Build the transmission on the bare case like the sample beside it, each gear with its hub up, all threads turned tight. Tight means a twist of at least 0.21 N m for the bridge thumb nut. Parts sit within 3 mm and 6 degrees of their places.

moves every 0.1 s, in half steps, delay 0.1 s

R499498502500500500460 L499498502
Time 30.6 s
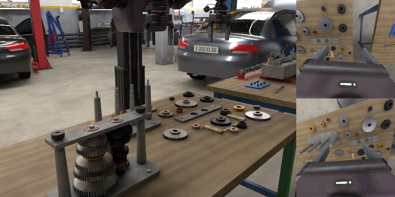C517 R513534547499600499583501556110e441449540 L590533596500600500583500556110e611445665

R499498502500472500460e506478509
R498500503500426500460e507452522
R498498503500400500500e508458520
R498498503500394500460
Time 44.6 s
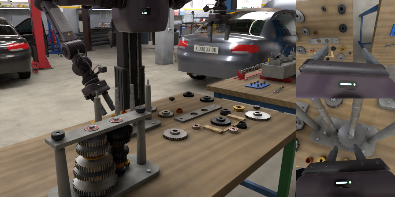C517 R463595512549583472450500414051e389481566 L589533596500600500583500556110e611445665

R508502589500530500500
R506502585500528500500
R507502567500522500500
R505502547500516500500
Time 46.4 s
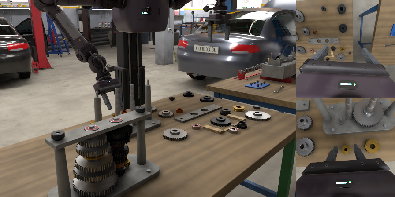C517 R466601536539583460429500430051e390482565 L590533596500600500583500556110e611445665

R501532503
R501522503e511516490
R501510503
hold
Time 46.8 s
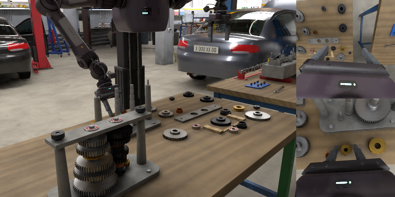C517 R466608536539583460429500430051e394488560 L590533596500600500583500556110e611445665

hold
hold
R501498503500500500460
R501498503498500499460
R499498502498500499460
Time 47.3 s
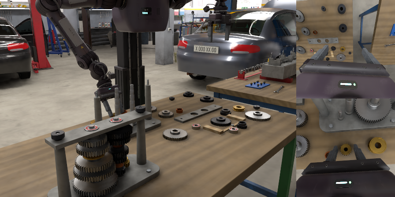C517 R467608536539583460429500430051e394488560 L590533596500600500583500556110e611445665

R499498502500500500460
R501498503500500500466
hold
R501494503
R503476499500502500500
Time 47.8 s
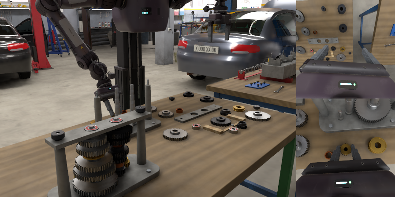C517 R466608536539583460429500430034e394488560 L590533596500600500583500556110e611445665

R509454494500506500500
R526442481500514500500
R545440467500522500500
R556446458500528500500
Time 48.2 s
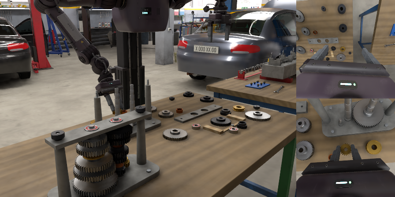C517 R469600534537583458425500434034e391484563 L589533596500600500583500556110e611445665

R561454454500532500500
R561464454500530500500
R554474454500526500500
R537498462498516499500
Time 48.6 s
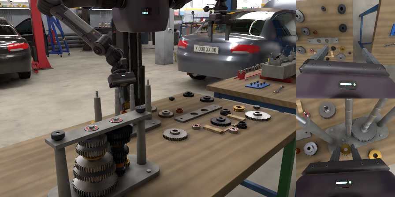C517 R482590523527583451412500452034e398487556 L590533596500600500583500556110e611445665

R519522474498506499500
R507530486
R501524496
R500512500
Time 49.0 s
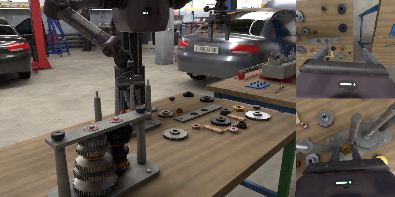C517 R488594516523583449409500459034e405491551 L590533596500600500583500556110e611445665

hold
hold
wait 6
R499500504
R499504504
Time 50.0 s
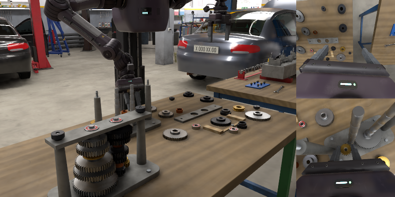C517 R488595516523583449409500459034e406492550 L590533596500600500583500556110e611445665

R501506503
R501506503
R498506503
R498506503
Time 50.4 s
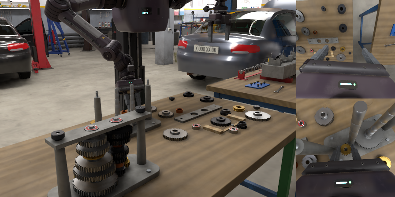C517 R488596516523583449409500459034e406492550 L590533596500600500583500556110e611445665

R499506502e513500492
R501506503e513500492
R501504503
hold
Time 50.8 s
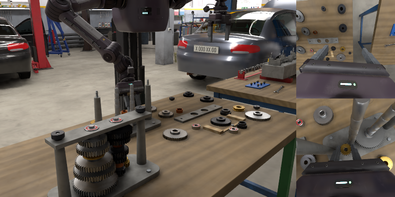C517 R488599516523583449409500459034e408493549 L590533596500600500583500556110e611444665

hold
hold
hold
R499504502
R499512502
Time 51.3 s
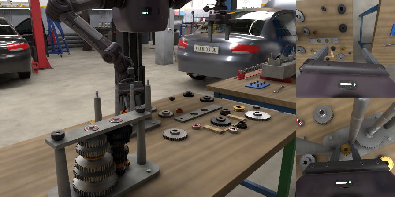C517 R488599516523583448409500459034e408493549 L590533596500600500583500556110e611444665

R501514503
R501512503
hold
R498500503
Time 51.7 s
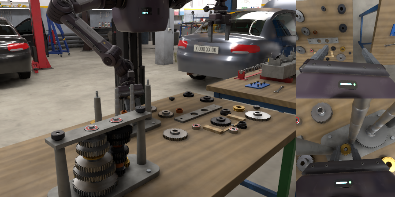C517 R488602516523582448409500459034e409494549 L590533596500600500583500556110e611444665

hold
hold
R499500502500500500516
hold
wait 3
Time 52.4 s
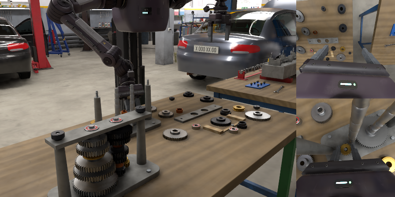C517 R488602516523582448409500459038e409494549 L590533596500600500583500556110e611444665

hold
R499486504
R496466509
R491444506500498500500
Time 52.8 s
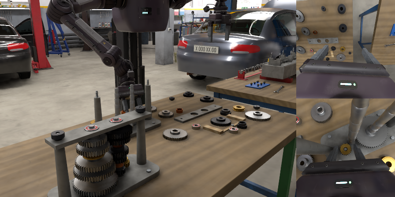C517 R488601516523583449409500459050e409494549 L590533596500600500583500556110e611444665

R487426498500494500500
R487414491500492500500
R486410488500490500500
R484410487500490500500
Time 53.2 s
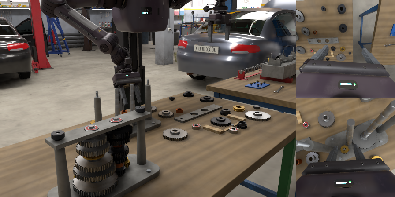C517 R485586516525583450410500455050e400487554 L590533596500600500583500556110e611444665

R484410487500490500500
R484412487500488500500
R484416487500490500500
R488426490500492500500
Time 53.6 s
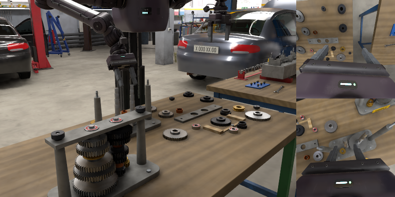C517 R481564512530582452415500447050e390479565 L590533596500600500583500556110e611444665

R491444492500494500500
R495468497500496500500
R498486499
hold
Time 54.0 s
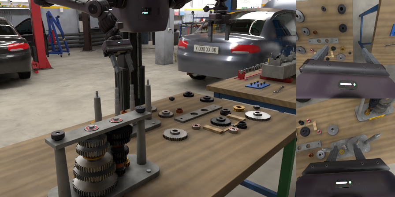C517 R480554510532582454417500444050e388477568 L590533596500600500583500556110e611444665

hold
hold
B501498500
B502490499
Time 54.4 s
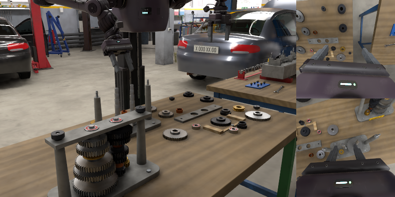C517 R480554510532582453417500444050e388477568 L590533596500600500583500556110e611444665

B505480498
R495502497500500500500 B507469497
R492504495 B509460496
B511453495
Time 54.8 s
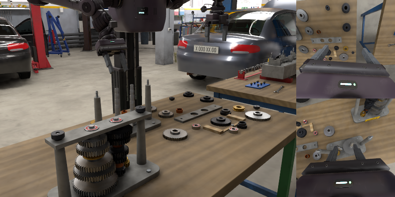C517 R472553503531582453417500444050e382477562 L583533588499600500583501556110e605444658

B512449494
B512447494
B512446494
B512447494
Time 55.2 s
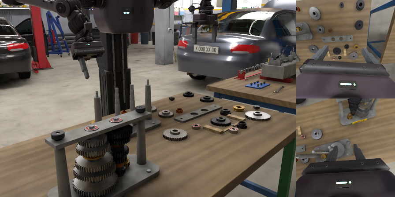C517 R452554485531583453416500446050e364477547 L564533568500600500584500554110e589444639

B511450495
B510456496
B509463496
B507472496
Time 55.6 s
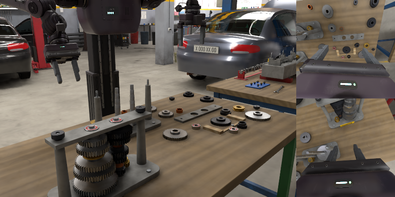C517 R434554470530583452415500447050e347477532 L547533551500600500585500553110e573444621

B504482498
B502492500
hold
hold
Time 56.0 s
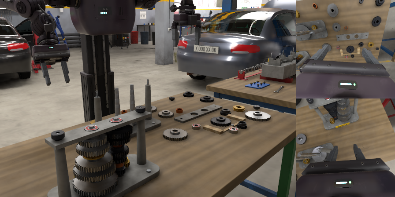C517 R429554465530582452415500448050e340477526 L543533546500600500585500552110e567445614

hold
hold
hold
hold
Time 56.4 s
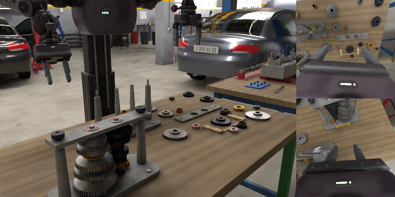C517 R430554465530583452415500448050e340477526 L543533546500600500585500552110e567444614

hold
hold
L502500504500542500460
L501500503500584500460
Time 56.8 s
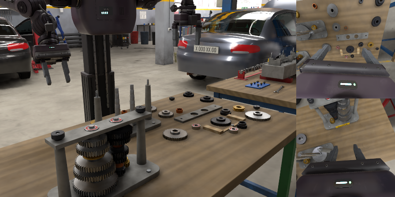C517 R429554465530583452415500448050e340477526 L543533546500600500591500541110e567444613

L499498502500598500460e492486498
L498498503500598500500
L499498502500598500460
L501500503500598500460e493486496
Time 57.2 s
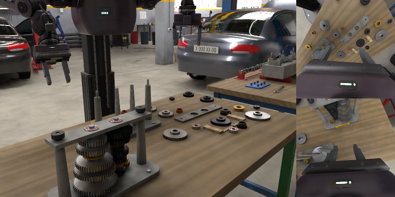C517 R429554465530583452415500448050e340478526 L543533546500600501594500467076e566442613

L501500503499598502470
L501498503500598500500e490484497
L501498503500598500500
L501498503500598500500
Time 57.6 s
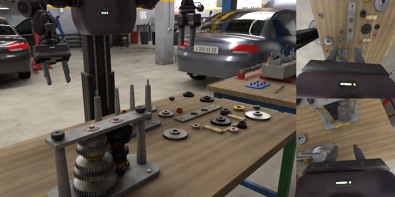C517 R429554465530583452415500448050e340477526 L543533546500600500554500416046e564439613

L501500503500598500500e502504497
L501500503500598500500
L501500503500598500500
L500498504500600500500e502502497
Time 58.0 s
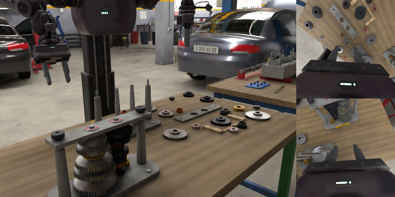C517 R429554465530583452415500448050e340478526 L543533546500600501472501404046e563438613

L500498504499600502500
L503502502499592502500
L517518491497562498500e510518494
L531536479490532497500e520538493
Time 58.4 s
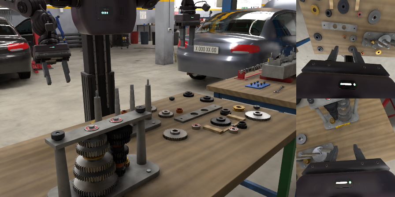C517 R429554465530582452415500448050e340477526 L544534545500600500422500438046e564439613

L547554468486520496500e529558498
L558566460481522496500e531570502
L561570460480524495500e529572506
L560570457480524495500e523566504
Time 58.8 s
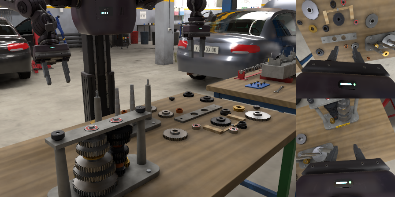C517 R429554465530583452415500448050e340477526 L556549536502599487410496456046e571454613

L560570457480524495500
L559570456478526494500e512554503
L559568456478526494500e510556499
L560568457477524496500e505546491
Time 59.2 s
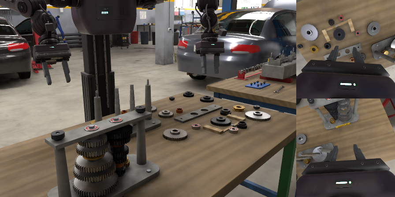C517 R429554465530582452415500448050e340477526 L569565526502596472403495475046e574467613

L559568456477526496500e503544488
L557566455480526495500e502554480
L557566455480526495500
L556566456477524496500
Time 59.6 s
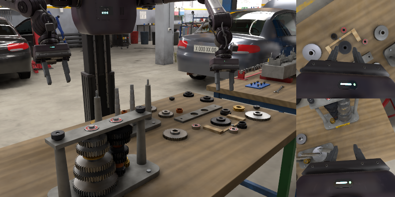C517 R429554465530582452415500448050e340477526 L581578517499591460400495493046e574475611

L556566456477524496500
L553562457480524495500
L541548466484520495500
L526532476488512497500
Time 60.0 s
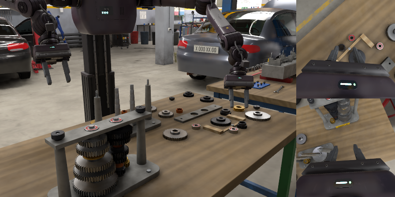C517 R429554465530583452415500448050e340477526 L595594507493584447401500513046e570490600

L513514487493506500500
hold
hold
hold
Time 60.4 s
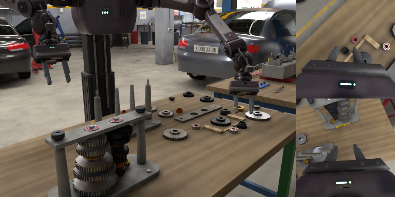C517 R429554465530582452415500448050e340477527 L596597505491583444401500516046e569493597

L499498502
hold
L498498503
hold
L498496503
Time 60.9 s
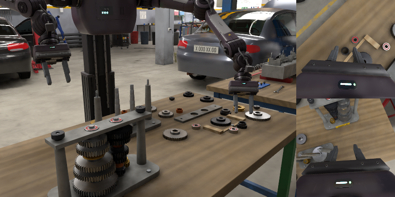C517 R429554465530583452415500448050e340477526 L596597505491583444401500516046e569493598

hold
hold
hold
L497514501
L497530498
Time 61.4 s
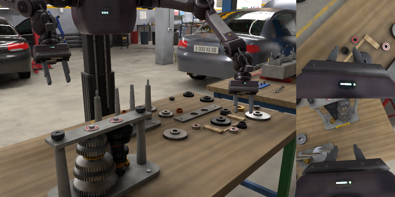C517 R429554465530583452415500448050e340477526 L596597505491583444401500516046e568494597

L497538498
L498540499
L499532502
L498520503
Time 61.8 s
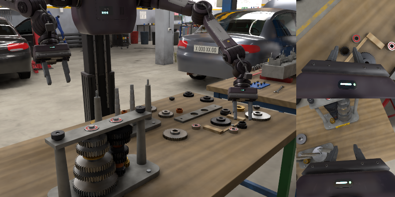C517 R429554465530583452415500448050e340477526 L596605504491583444401500516046e565500594

L498510503
hold
hold
hold
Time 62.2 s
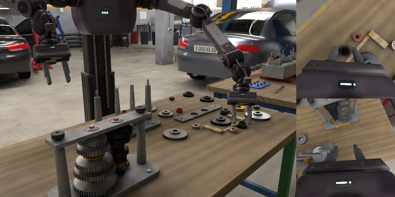C517 R429554465530582452415500448050e340477527 L595608504491583444401500516046e564502593

hold
L501496503
hold
L501496503
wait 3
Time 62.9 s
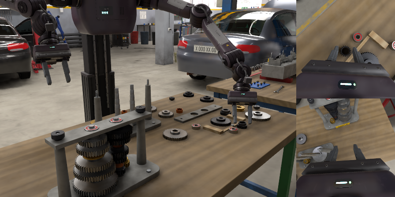C517 R429554465530583452415500448050e340477527 L596607504491583444401500516046e564502593

L499498502500500500460
L499498502500500500460
L498498503500500500460
L498498503500500500460
hold
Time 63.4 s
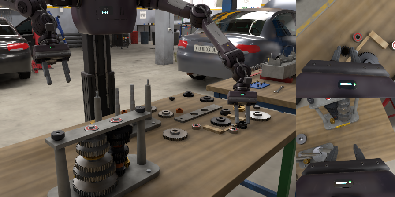C517 R429554465530583452415500448050e340477527 L596608504491583445401500516030e564502593

hold
L495484504
L489460503
L470446503500496500500
L440446504500490500500
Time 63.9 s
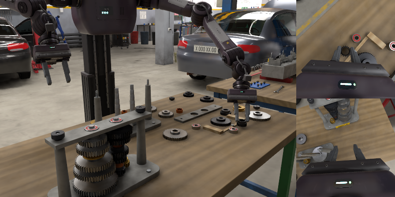C517 R429554465530583452415500448050e340477527 L595604504491583444401500515029e566498595

L416452504500488500500
L406458502500486500500
L404462501500486500500e509474517
L404464501500486500500e505478508
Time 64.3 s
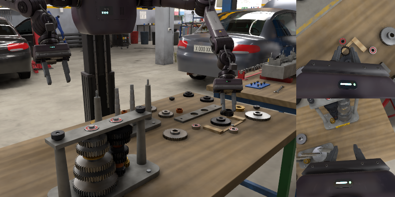C517 R429554465530582452415500448050e340477527 L578593505497583444400500506029e572489604

L405464504500486500500e502486501
L405464504499488502500e500490496
L406462502499488502500e496494484
L406462502500486500500e494494475
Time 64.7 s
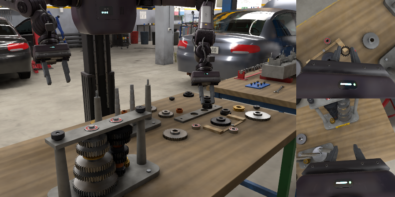C517 R429554465530583452415500448050e340478526 L555584505503583444400500494029e572484604

L406464502500486500500e489492463
L406464502500486500500e484498456
L406464502500486500500
L406464505500486500500
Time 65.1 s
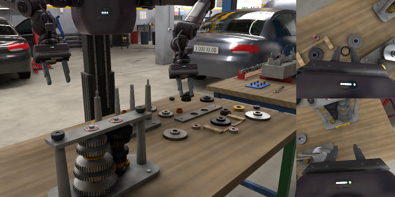C517 R429554465530583452415500448050e340477526 L536577505509582444401500485029e571483598

L406462505500486500500
L406462502502486501500
L407464503502484501500
L406464505500484500500e434500412
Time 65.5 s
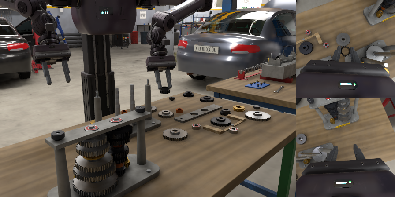C517 R429554465530583452415500448050e340477526 L512568505515583446404500473029e560486580

L406464505500486500500e421480409
L409462504500486500500e406454412
L423468505500486500500e408442424
L441476505500490500500e424450448
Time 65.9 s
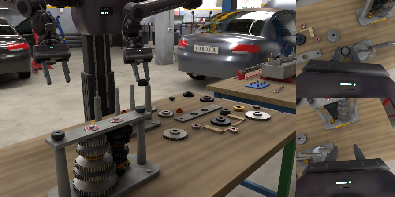C517 R429554465530583452415500448050e340477526 L491560506521583448407500463029e541477561

L465484505500494500500e450470470
L488492505
hold
hold
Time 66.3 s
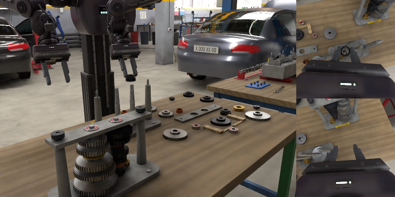C517 R429554465530582452415500448050e340477526 L485558506523583449409500459029e535473558

hold
hold
L498498503
L498500503
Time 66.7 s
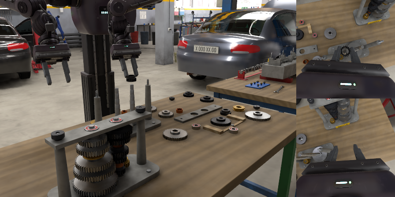C517 R429554465530583452415500448050e340477526 L485558506523583449409500459029e535473558

hold
hold
hold
L502514504e493496496
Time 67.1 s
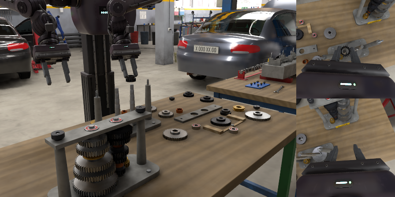C517 R429554465530583452415500448050e340477526 L485558506523583449409500459029e535473557

L504532505e491500495
L504542505e496518495
L502548504
L500550504
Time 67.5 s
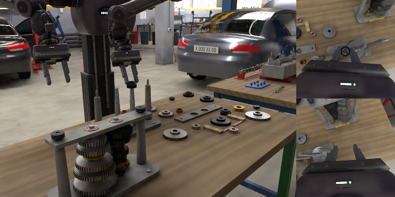C517 R429554465530582452415500448050e340477526 L485567506523583449409500459029e534476557

L501550503
L501550503
L500550504
L500550504
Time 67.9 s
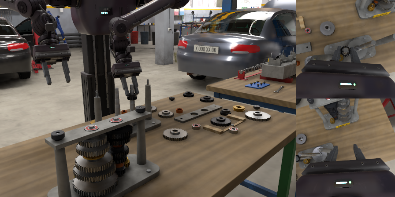C517 R429554465530583452415500448050e340477526 L485579506523583449409500459029e532483556

L501550503
L501550503
L501548503
L501546503
